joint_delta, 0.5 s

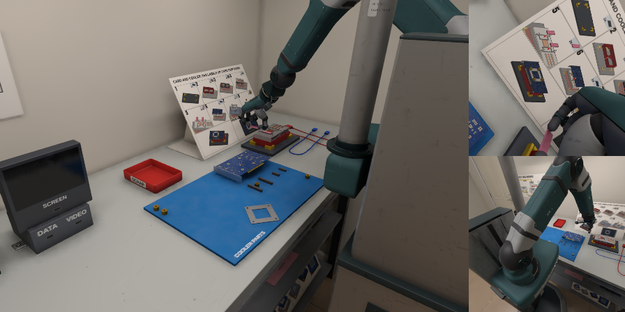R joints -72 43 101 -4 -23, 249 587 97, 25 0 -97, -1 100 0, 19, tips 17 23 107, 17 70 107, 6 44 67. Torso joints 714. Base. Camera -626 33 478, 73 53 -43, 60 -80 2

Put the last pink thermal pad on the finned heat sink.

R499499501499500497t500502499i500497500m500500500 B610500501
